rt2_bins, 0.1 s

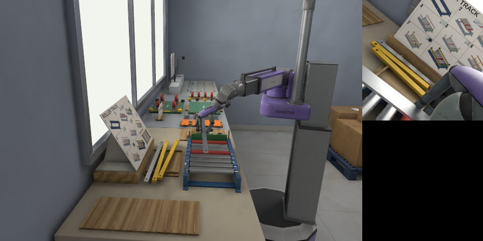R 404 594 183, 0 9 -100, 95 32 2, 14, tips 16 33 121, 22 63 123, 4 63 122, -12 62 120, -27 60 108. Base. Camera 123 1858 633, 29 -91 -29, -95 -31 1

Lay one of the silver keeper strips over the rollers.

0 108 123 127 127 127 128 254 128 128 128 128 128 128 128 128 128 128 128 128 128 128 128 128 128 128
